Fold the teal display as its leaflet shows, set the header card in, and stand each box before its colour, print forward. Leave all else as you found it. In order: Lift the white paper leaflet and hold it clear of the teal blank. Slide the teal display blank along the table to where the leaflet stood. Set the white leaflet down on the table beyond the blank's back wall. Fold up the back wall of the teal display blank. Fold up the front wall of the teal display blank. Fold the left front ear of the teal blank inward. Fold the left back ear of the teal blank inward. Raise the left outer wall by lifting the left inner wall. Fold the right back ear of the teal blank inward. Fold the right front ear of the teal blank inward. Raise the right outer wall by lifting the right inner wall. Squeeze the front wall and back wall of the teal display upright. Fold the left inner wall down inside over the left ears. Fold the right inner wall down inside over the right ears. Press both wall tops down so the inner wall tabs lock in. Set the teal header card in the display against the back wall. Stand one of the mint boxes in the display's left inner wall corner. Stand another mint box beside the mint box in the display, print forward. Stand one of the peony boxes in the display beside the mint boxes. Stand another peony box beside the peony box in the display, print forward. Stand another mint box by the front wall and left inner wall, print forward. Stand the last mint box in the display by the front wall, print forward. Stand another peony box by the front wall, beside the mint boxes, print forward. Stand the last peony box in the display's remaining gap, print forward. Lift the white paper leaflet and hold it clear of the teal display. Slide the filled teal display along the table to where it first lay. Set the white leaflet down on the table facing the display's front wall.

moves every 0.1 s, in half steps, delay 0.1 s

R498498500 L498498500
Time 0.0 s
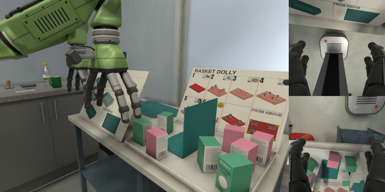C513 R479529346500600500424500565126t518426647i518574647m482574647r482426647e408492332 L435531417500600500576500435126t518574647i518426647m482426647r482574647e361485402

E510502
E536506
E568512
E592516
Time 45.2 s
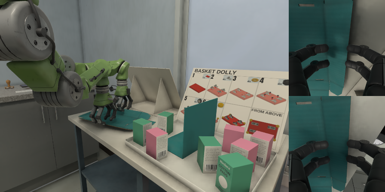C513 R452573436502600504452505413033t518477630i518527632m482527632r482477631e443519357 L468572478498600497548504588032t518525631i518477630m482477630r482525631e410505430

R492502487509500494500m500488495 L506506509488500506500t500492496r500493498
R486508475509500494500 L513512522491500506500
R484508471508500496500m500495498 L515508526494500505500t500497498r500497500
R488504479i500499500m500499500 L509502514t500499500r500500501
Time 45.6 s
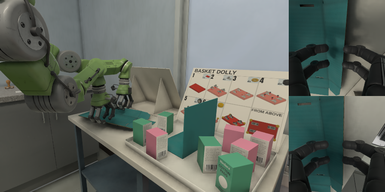C513 R450573433506599511452513413023t518478630i518516628m482516627r482477631e441522348 L469574482494599489548513587024t518517628i518477630m482477630r482518628e417498438

Ri500505502m500504502 L502496504t500504502r500503502
Ri500507503m500507503 Lt500506503r500505502
Rm500507503
R503498500500504500500t500499500i500504501m500505502r500499500 L498500499
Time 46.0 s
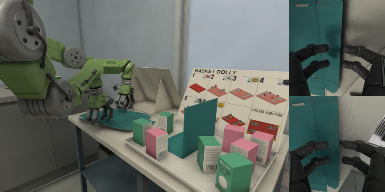C513 R449574431507599512452514413027t518478630i518521630m482520629r482477631e441522347 L470573483493599488547514587028t518521630i518477630m482477630r482521630e418498439

R512492507500524503500t500493501i500508501m500509501r500494500 L493498502
R524484515500546507500t500488503i500513504m500513504r500488504 L485496504r500501500
R533474522500566510500t500487508i500514510m500516511r500484511 L477494508498500499500
R541470529499582512500t500486515i500515515m500515515r500485515 L472494511
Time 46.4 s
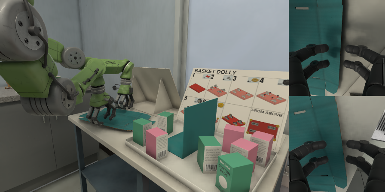C513 R453571434506599510432511428047t518468633i518531633m482531633r482469634e442521353 L468573484493599488548514587030t518523631i518477630m482477630r482523631e416499439

R545476534497588510500i500510511 L469492512
R544484538496590509500 L469494512
R544494541497590508500t500498501 L473498510
R543502543497590508500 L480500507
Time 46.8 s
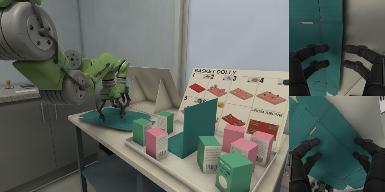C513 R463567442503600505401504486071t518457647i518544646m482544647r482456647e447516365 L462572487494599488548514587030t518523631i518477630m482477630r482523631e412500439

R540506540496584505500 L485506504
R535510537498572503500 L490512500
R522524524499548502500 L494518495
R510536507500522500500 L496520495
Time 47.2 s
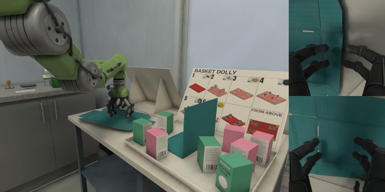C513 R471570451501600500410500543072t518456646i518544646m482544647r482456647e452510376 L459575488494599488548514587030t518523631i518477630m482477630r482523631e411501439

R501534496 L499518494
R499522492502500501500 L498512493
R499512492 L492504484
Rr500499500 L488496476499498502500
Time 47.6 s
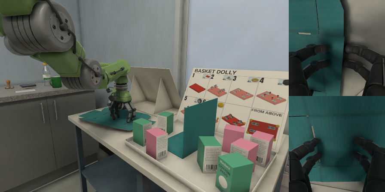C513 R472575451500600501412500548072t518456646i518544646m482544647r482457646e452511376 L458578487494599487548514587030t518523631i518477630m482477630r482523631e410503438

R498512493 L490482477492500504500
L492468481487500508500
L490462480484500508500
Ri500501501m500501500e500504500 L488462476483500510500e512466514
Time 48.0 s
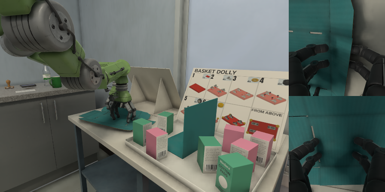C513 R471575452500600501412499548072t518456646i518544646m482543646r482456646e452511376 L456574482490598481546522586031t518524631i518477630m482477630r482524631e410501439

L486468472483500510500t501499499r500498499
L486474469486500509500t501498499
L486486472487500508500r500497499
Rr500500501 L488498476487500508500
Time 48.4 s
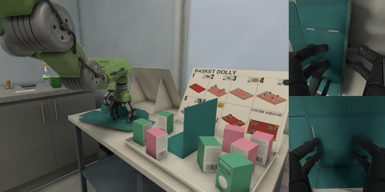C513 R471575451500600501412499548072t518456646i518544646m482544646r482456646e452511376 L453568476484594470545534583032t519524631i518477630m482477630r482524631e411496440

L487508478488500506500t500497499r500497499
Ri500501501m500501500 L486514475491500506500
Rr500499501 L486518475494500505500
L490518480496500502500
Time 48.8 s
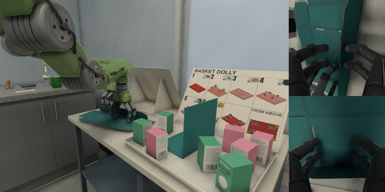C513 R471575451500600501412500548072t518456646i518544646m482544646r482456646e452511376 L450570472480590462543543580029t519522630i518477630m482477630r482522630e411496440

L494512488
Rr500499501 Lt500501500r500501500
Lt499501501r500501501
Lt499502501
L500500497r500502501
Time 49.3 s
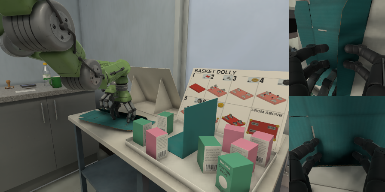C513 R471575451500600501412500548072t518456646i518544646m482544646r482456646e452511376 L449571470480590461543544579029t518522629i518477630m482477630r482522629e410497439

Rm500499500r500499501 L505484506507500498500t500502502r500502502
L509466514513500492500
Ri500502501 L506458509517500490500
Rm500500501 L496464492520500490500
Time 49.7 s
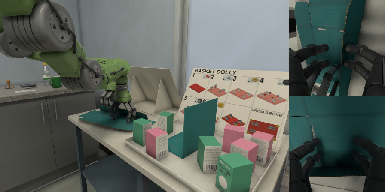C513 R471575451500600501412500548072t518456646i518544646m482544646r482456647e452511376 L450566472484594469545535582031t518524631i518477630m482477630r482524631e408497436

Rm500501500 L482484467523500490500
L469504444524500488500r500499499
Ri500502501 L459516424526500485500t500499499
Rr500498501 L455522413529500484500
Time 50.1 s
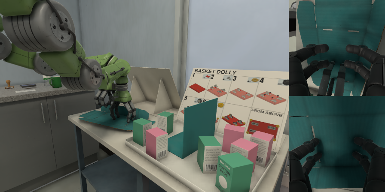C513 R471575451500600501412500548072t518456646i518544647m482544647r482456647e452511376 L444565462494599488547514587031t518524631i518477630m482477630r482523631e392507417

L453526409529500484500
Rm500499500 L454528415526500485500
L463530432521500488500
L475532454516500492500
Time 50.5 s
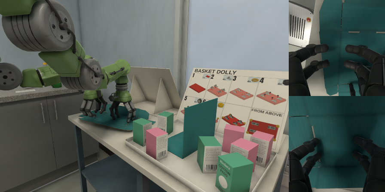C513 R471575451500600501412500548072t518456646i518544647m482544646r482456647e452511376 L435571445505600508547490588030t518523630i518477630m482477630r482523630e369515396

L488538476
L498540496501500498500
L508522513
L513502522
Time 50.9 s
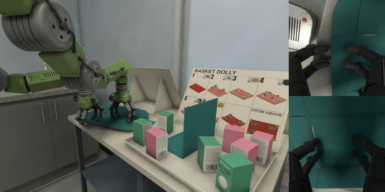C513 R471575451500600501412500548072t518456646i518544647m482544646r482456647e452511376 L434578443507599512547486587030t518523630i518477630m482477630r482523630e366517394

L513482520507500498500
Rr500497500 L511468518516500492500i500501500m500501500
Ri500503500 L511462518521500488500
L513462522525500486500
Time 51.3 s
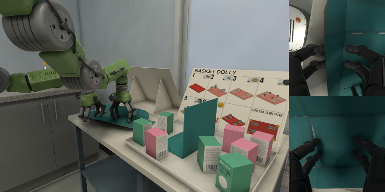C513 R471575452500600501412500548072t518456646i518544647m482544646r482456647e452511376 L437573448512597521546476585031t518523630i518475631m482475631r482523630e365516393

L515466526528500486500i500502499
L515474526529500484500i500503499m500503499
L513486522526500485500
L511496518525500486500m500504499
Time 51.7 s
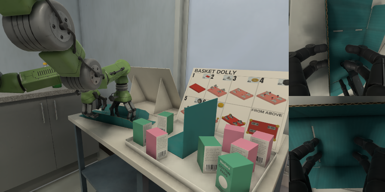C513 R472575452500600501412500548073t518456646i518545646m482544646r482456646e452511376 L440567454522589541542454578031t518523630i518476631m482475631r482523630e360517391

Ri500502501 L511504518522500487500i500503499
L513512520518500489500m500504499
L511516518513500492500
L509518514508500496500i500499500
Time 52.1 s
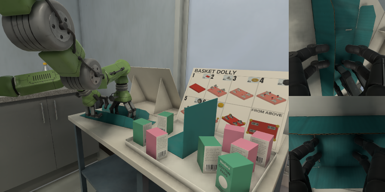C513 R472575452500600501412500548073t518456646i518545647m482544646r482456646e452511376 L443569459529580553538440570028t518523630i518479630m482479630r482523630e357519390

Ri500501501 L504512508
Li500498501m500499501
L500502500i500498501
Li500498501m500498501
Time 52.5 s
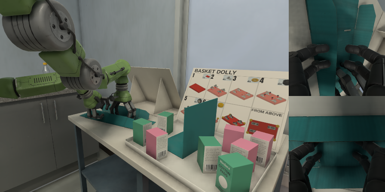C513 R472575452500600501412499548073t518456646i518545647m482544646r482456646e453511376 L444570460529579554537439570029t518523630i518478630m482480629r482523630e357519390

Lm500497502
Li500498501
Ri500500501 Li500498501m500496502
Re496504495 Li500498501m500496502e500514500
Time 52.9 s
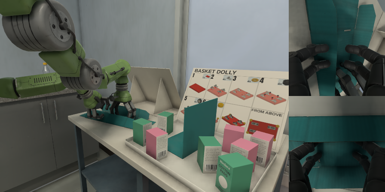C513 R472575452500600501412499548073t518456646i518545647m482544646r482456646e453511376 L444570460529579554537439570030t518523630i518477630m482479630r482523630e357519390

L496492495494500505500t500505500i500492501m500490502r500505500
L492476487480500513500t500510502i500485503m500483504r500511503
L488464486470500517500t500513507i500484509m500478509r500516510
L488460493463500519500t500515514i500486514m500473515r500516515
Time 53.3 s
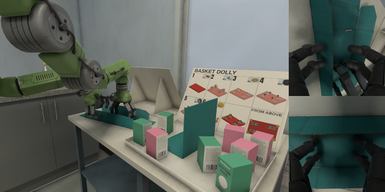C513 R471575452500600501412499548073t518456646i518545647m482544646r482456646e453511376 L442566458523587543541451577053t518532633i518464635m482463635r482533635e361520392

L471460506464500521500t500510513i500492512m500481513
Ri500499500 L442466517470500517500i500497507m500499506r500505506
L422472524475500514500m500510501r500501502
Ri500499500 L416478525478500513500i500501501
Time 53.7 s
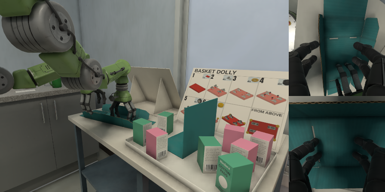C513 R471575452500600501412499548073t518456646i518545647m482544646r482456646e452511376 L430559461512597521546475585071t518542647i518455647m482451647r482544646e369516395

L427482520483500510500t500502500i500501500m500505500
Rr500498501 L450488513488500506500
L474492508494500505500
L492496501
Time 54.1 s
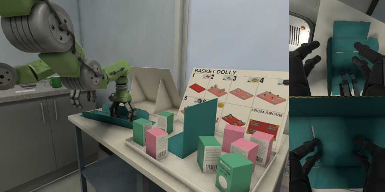C513 R471575452500600501412500548073t518456646i518544646m482544646r482456646e452511376 L418556464508599512547486587072t518544647i518456647m482455647r482544647e370513396

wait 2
Ri500499501
hold
Rr500499501
L500500500
Ri500498501
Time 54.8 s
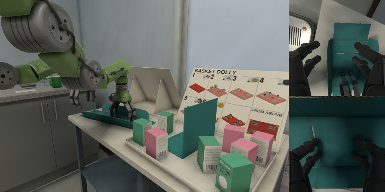C513 R471575452500600501412500548073t518456646i518545647m482544646r482456647e452511376 L418557464507599512547486587072t518544647i518456647m482456647r482544647e371513396

L501500498
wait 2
L502524504502502501500
Rr500499500 L504548508502504501500
Ri500498500 L506554509
